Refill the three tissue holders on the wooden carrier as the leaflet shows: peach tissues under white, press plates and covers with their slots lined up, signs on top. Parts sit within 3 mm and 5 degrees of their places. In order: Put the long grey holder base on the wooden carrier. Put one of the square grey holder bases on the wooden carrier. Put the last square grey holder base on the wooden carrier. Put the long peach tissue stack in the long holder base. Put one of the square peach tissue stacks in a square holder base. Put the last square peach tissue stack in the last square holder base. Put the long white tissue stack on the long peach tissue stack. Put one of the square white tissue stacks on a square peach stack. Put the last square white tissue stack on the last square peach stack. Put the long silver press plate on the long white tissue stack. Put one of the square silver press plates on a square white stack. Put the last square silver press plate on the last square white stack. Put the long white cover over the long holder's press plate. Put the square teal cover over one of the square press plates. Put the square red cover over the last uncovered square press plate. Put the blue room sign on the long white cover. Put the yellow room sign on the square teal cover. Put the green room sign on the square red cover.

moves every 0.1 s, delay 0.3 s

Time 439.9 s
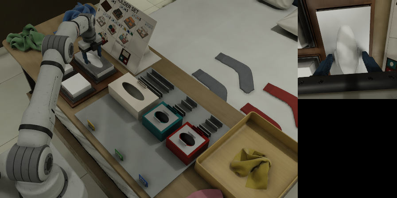C549 R433768549501600500576500566072e422677463

R502480497
R513475486
R525478472
R534484463
R538490458
R539495457
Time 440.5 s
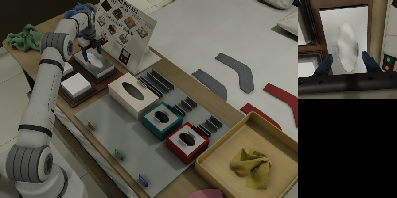C549 R434762547501600500576499566072e423671461

R539495456
R539495457
R539494457
R539495457
R539495456
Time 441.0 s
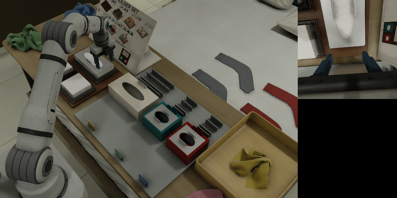C549 R452757527500600500575500566072e432651449

R539495456
R539495457
R539495457
R539495457
R539494457
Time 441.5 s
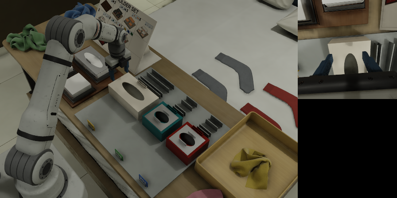C549 R472755504500600500575500566072e441640436

R539495457
R539495457
R539495457
R539495456
R539495457
